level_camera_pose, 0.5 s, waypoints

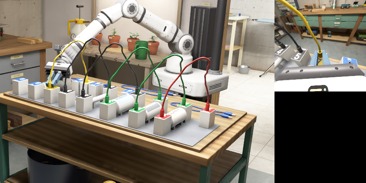R -345 464 1654, -19 43 -88, -98 0 21, 13. Base. Camera 1424, 2 28 96, 100 -6 0
R414616664481543412402500521013 B500500500

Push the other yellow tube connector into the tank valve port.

R414615663481543412402500521028
